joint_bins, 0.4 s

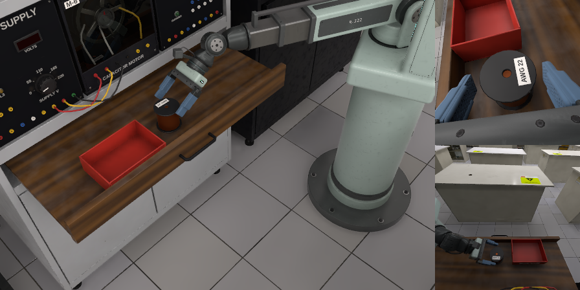R joints -43 90 77 77 27 -41 145, 600 612 79, 34 74 -58, 91 -42 0, 94. Camera 36 1482 1013, 29 -61 -74, -91 -40 -2

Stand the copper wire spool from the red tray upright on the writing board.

134 144 112 112 126 112 131 255
